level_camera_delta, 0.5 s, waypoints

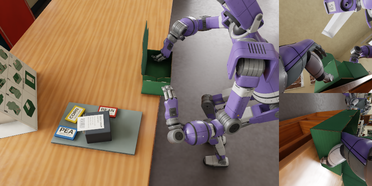R 116 966 1197, -71 68 20, -2 25 -97, 3, tips 17 36 125, 19 55 125, 5 52 124, -12 48 121. L 160 929 869, -23 11 97, 2 99 -10, 62, tips 15 -8 124, 21 -85 125, 4 -85 125, -12 -86 121. Base. Camera 1737, 1 73 68, 100 -2 0

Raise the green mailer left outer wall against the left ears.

R499504501500500501497t500535483i500473485m500492495r500497498 L500525505509499502501t500499501i500500500m500500500r500500500
